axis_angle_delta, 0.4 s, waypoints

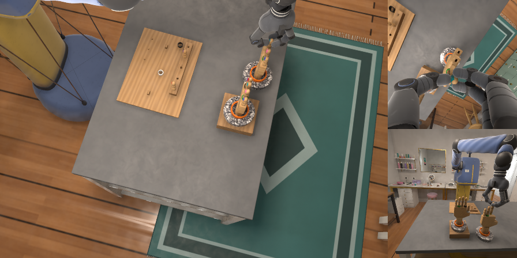R 1025 -125 1072, 5 -1 -100, 90 43 4, 1, tips 0 -14 158, 15 10 160, -15 10 160. Base. Camera 884 -808 2147, -5 29 -96, 98 20 1

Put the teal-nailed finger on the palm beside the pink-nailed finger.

position: 0.1 -0.2 -0.6; gripper: 0.0; thumb: 0.0 0.3 -0.1; index: 0.0 -0.2 -0.1; middle: 0.0 -0.2 -0.1
base: 0.0 0.0 0.0
